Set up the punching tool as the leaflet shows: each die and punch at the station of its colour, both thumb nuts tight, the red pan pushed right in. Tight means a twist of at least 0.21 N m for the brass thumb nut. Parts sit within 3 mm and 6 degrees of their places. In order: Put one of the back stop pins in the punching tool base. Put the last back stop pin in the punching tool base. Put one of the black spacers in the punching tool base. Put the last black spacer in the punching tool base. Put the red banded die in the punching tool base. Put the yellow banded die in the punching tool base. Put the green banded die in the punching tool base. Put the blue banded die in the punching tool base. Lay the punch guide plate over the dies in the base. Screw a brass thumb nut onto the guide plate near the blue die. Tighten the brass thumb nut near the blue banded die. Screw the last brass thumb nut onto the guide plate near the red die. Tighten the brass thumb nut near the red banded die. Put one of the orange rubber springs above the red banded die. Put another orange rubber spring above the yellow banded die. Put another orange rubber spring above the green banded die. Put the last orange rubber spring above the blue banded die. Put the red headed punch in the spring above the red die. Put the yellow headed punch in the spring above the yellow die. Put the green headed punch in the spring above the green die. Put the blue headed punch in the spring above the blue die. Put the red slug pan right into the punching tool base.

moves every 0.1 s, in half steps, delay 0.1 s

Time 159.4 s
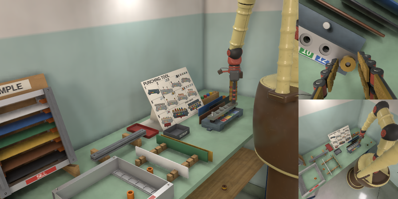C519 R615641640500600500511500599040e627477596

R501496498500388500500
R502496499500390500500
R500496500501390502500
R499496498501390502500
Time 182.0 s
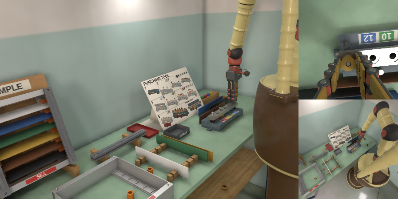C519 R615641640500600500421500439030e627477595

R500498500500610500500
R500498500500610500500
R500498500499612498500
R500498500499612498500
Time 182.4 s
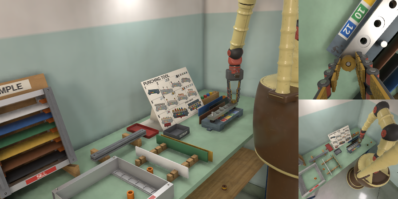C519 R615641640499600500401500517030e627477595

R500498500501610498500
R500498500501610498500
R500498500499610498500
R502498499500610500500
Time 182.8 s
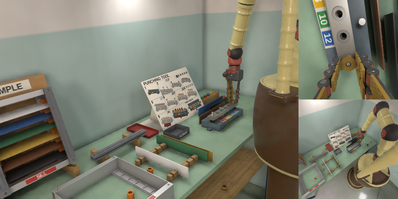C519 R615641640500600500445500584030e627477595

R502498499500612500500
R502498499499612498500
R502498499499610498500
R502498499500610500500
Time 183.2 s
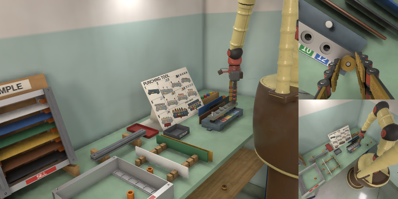C519 R615641640500600500525500597030e627477596

R502498499500608500500
R502498499500586500500
R502498499500560500500
R502498499500532500500
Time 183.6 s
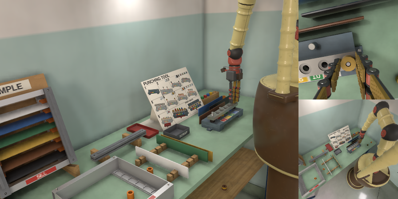C519 R615641640500600500581500558030e627477596

hold
hold
R502498499500500500510
hold
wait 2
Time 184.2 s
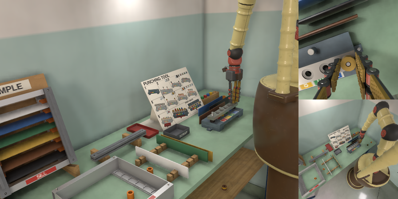C519 R615641640500600500586500550030e627477596

hold
hold
hold
hold
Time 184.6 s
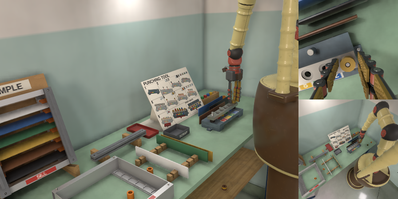C519 R615641640500600500586500550040e627477596

hold
hold
R499496498500478500500
R499496498500454500500
R501496498500424500500
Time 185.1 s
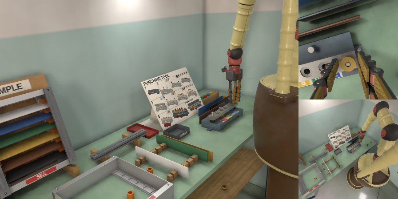C519 R615641640500600500580500560040e627477596

R501496498500402500500
R501496498501392502500
R501498498501390502500
R501498498500388500500
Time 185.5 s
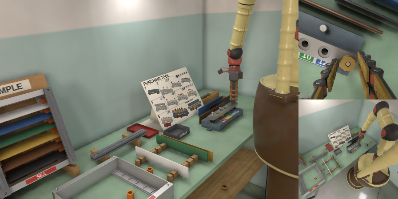C519 R615641640500600500521500598040e627477596

R499496498500388500500
R499496498501390502500
R501496498501390502500
R502498499500390500500
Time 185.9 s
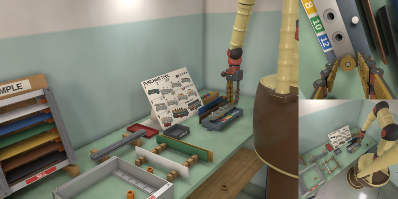C519 R615641640500600500442500582040e627477595

R502498499500388500500
R501498498501388502500
R501496498501390502500
R501496498500390500500
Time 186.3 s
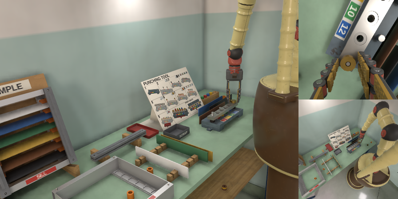C519 R615641640500600500401500512040e627477596

R502496499500390500500
R502498499500388500500
R502496499501388502500
R501496498501390502500
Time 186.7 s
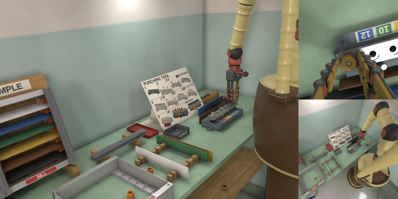C519 R615641640500600500424500435040e627477596

R501496498500390500500
R499498498500390500500
R499498498501388502500
R501498498501388502500
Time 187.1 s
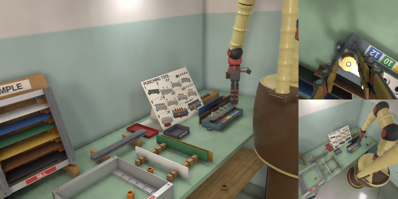C519 R615641640500600500496500400040e627477595

R501496498502390499500
R501496498502390499500
R499496498501390502500
R500498500499390502500
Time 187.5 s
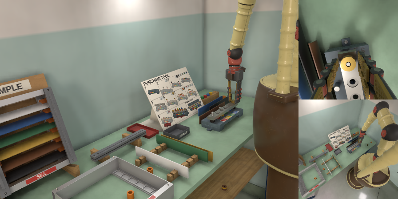C519 R615641640500600500571500429040e627477595

R502498499500392500500
R501498498500412500500
R501496496500440500500
R501496498500470500500
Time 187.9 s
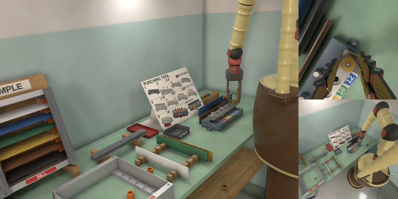C519 R615641640500600500600500492040e627477595

R501496498501490502500
hold
hold
R499498498500500500460
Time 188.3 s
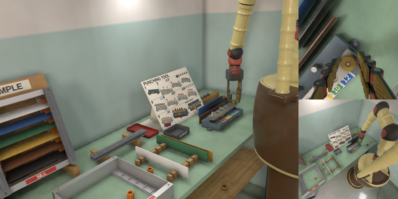C519 R615641640500600500600500501040e627477595

hold
hold
R502496499
hold
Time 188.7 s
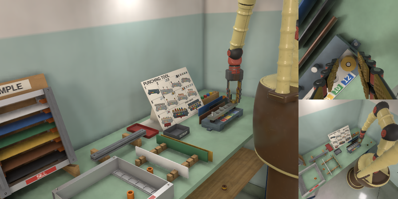C519 R615641640500600500600500501039e627477595

hold
hold
hold
hold
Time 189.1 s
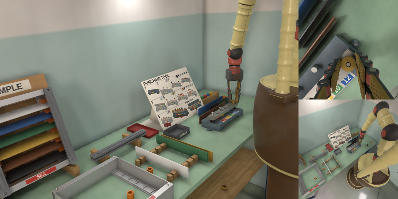C519 R615641640500600500600500501030e627477595

hold
R501496498500522500500
R501496498500546500500
R501496498499574498500
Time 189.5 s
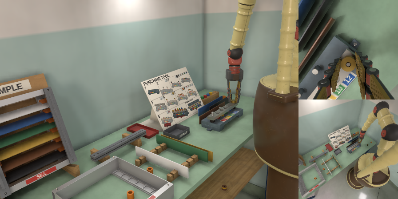C519 R615641640499600500599501490030e627477595

R501496498499594498500
R501496498499604498500
R501496498499606498500
R501496498499606498500
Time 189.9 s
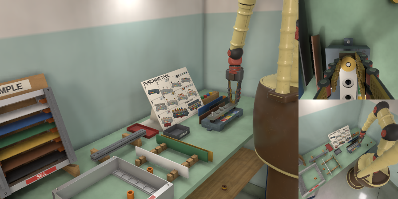C519 R615641640499600500570501429030e627477595

R499496498499606498500
R499498498499606498500
R499498498498606501500
R499498498498606501500
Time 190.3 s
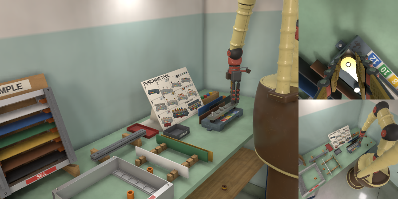C519 R616641640501600500499500400030e627477595

R500498500500606500500
R500498500500606500500
R500498500500606500500
R500498500500606500500
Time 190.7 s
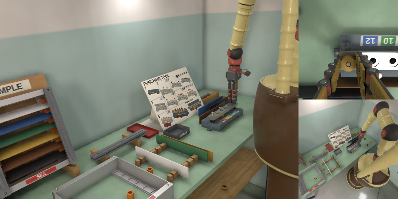C519 R615641639500600500428500430030e627477595

R500498500500608500500
R500496500500608500500
R499496498500604500500
R500496500502586499500
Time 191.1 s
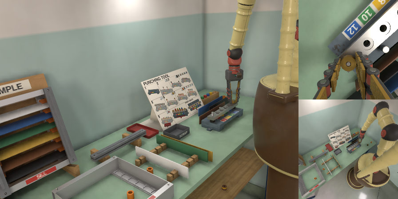C519 R615641640500600499400500501031e627477596

R502496499502562499500
R499496498501534502500
R499496498501512502500
hold
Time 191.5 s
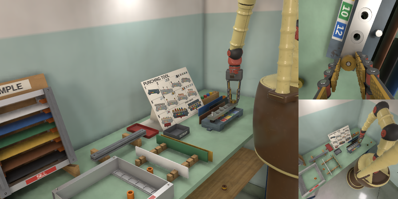C519 R615641640500600500407500538030e627477596

hold
R500496500500522500500
R500496500500544500500
R500496500502552499500
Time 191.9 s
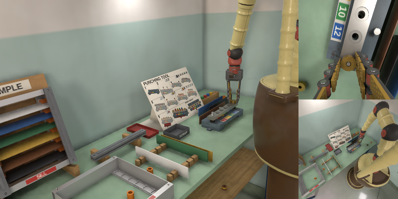C519 R615641640500600499412500547031e627477596

R500496500502550499500
R500496500500532500500
hold
hold
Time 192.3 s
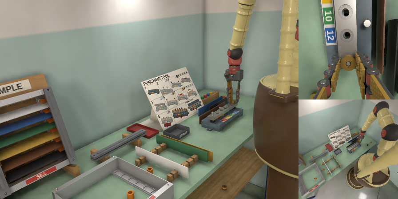C519 R615641640500600500428500569030e627477596

R499496498502502499516
hold
hold
hold
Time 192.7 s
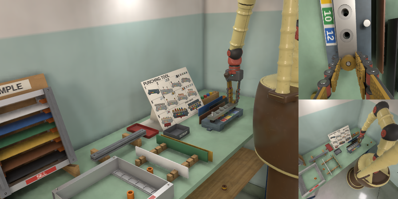C519 R615641640500600500428500570031e627477596

hold
R501498498
hold
hold
hold
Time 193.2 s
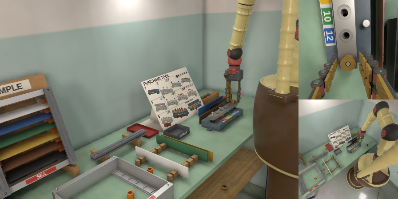C519 R615641640500600500429500570047e626477596

R501474498
R504452499500494500500
R515452502501470502500
R529470500498444501500
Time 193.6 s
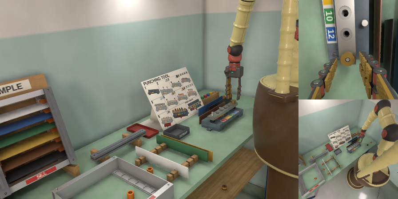C519 R616635640500600501426500567047e627473593

R536486503498432501500
R538494504500430500500
R538498504500428500500
R536498503500428500500
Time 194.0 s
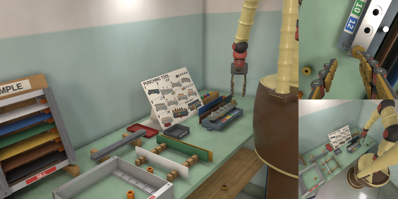C519 R623633641500600500403500523046e632471592

R536496503500428500500
R538496502500428500500
R538496502502428499500
R536498503502428499500
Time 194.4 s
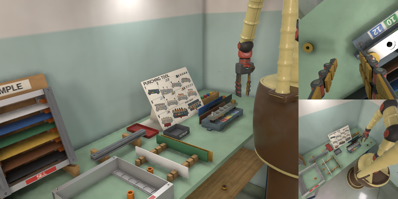C519 R631633642500600500405499470046e637471593

R536498503500428500500
R536498503500430500500
R536496503502430499500
R534496503502428499500
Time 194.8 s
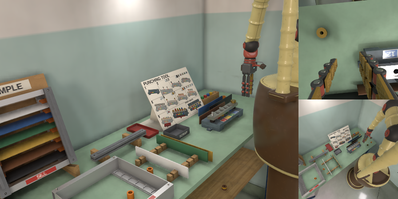C519 R639633643499600500433499425046e642471594

R534496503500428500500
R536498503500428500500
R536496503502428499500
R536496503502428499500
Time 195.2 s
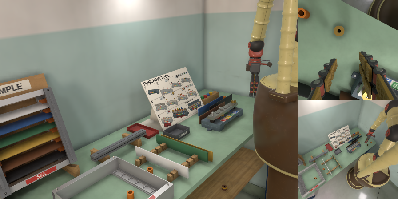C519 R647633644499600500481500402046e647471594

R534496503500430500500
R533498501500430500500
R535498501502428499500
R535500501502428499500
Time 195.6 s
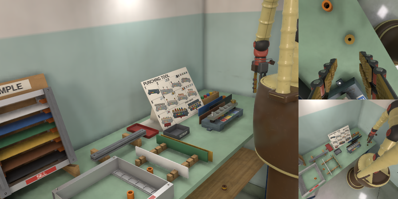C519 R655633645499600500534500406046e652472595

R532512502500434500500
R527524501500444500500
R516532500502466499500
R506534498501486498500
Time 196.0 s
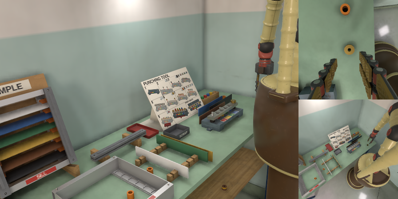C519 R662637646499600500572500430047e656475596

R499526496
R498512499
R499502496
hold
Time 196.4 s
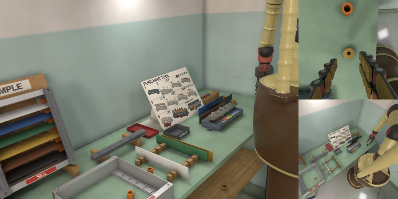C519 R662642646500600500574500432047e656479599

R499496498
hold
hold
hold
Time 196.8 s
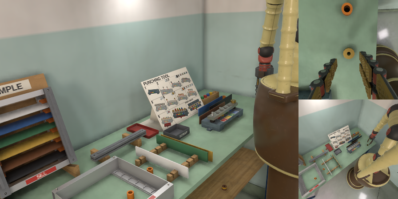C519 R662642646500600500573500432046e656479599

hold
R497496497
hold
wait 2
R501508496500514500500
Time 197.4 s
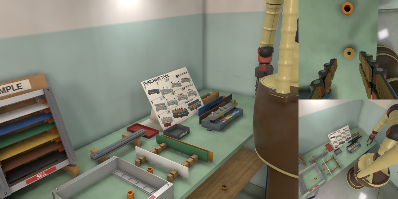C519 R662642646500600500573500432046e656479599

R503524495500526500500
R503544497500530500500
R502556499500528500500
R501554498500518500500
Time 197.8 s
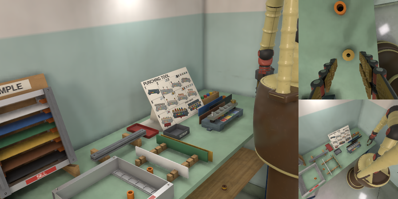C519 R662648646500600500562500422046e657484602

R501544496
R499530496
R499518496
R499506498
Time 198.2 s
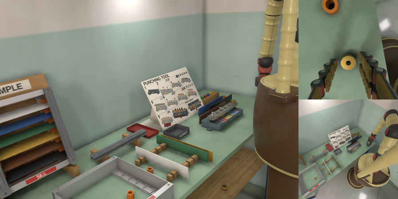C519 R662659646500600499556499417047e658493606

R499500496
hold
hold
R499496498502500499460
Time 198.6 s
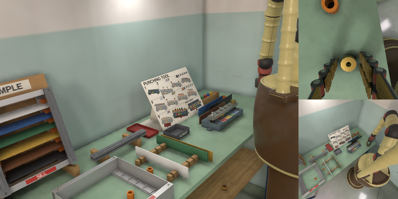C519 R662660646500600500556500417046e658494606

R499496498502500499460
R499496496500500500460
hold
hold
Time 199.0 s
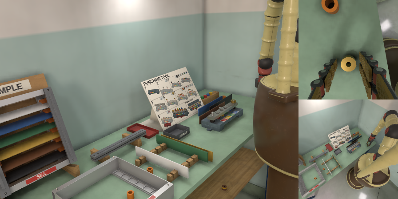C519 R662660646500600500556500417046e658493606

R499498498500500500460
R499498498500500500462
hold
hold
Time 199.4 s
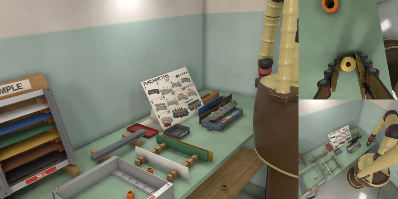C519 R662660646500600500556500417031e658494606

hold
hold
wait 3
R499472498
R499446498
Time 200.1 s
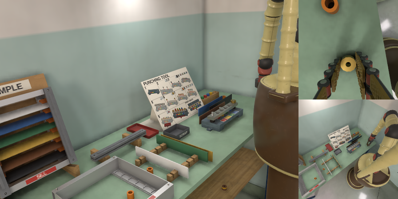C519 R662660646500600500556500417030e658494606

R499416498
R496402493500498500500
R480398487500492500500
R460410475498482501500
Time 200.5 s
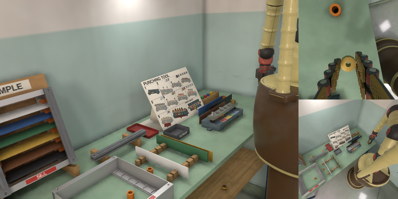C519 R661640645500600501558501419030e656476597

R434440462498472501500
R414472450498464501500
R404492443498460501500
R404496445501458502500
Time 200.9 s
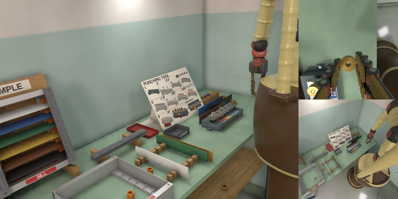C519 R647632637501600500574500432030e648469591

R406498442501458502500
R408496442499458502500
R407496440499458502500
R406498442499458502500
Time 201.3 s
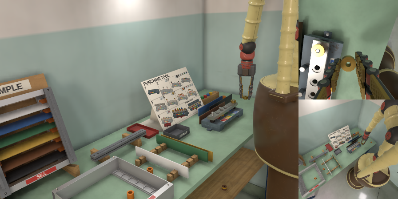C519 R626632626501600500591499458030e635466586

R404498443499458502500
R406496444499458502500
R406498444501458502500
R406498444499458502500
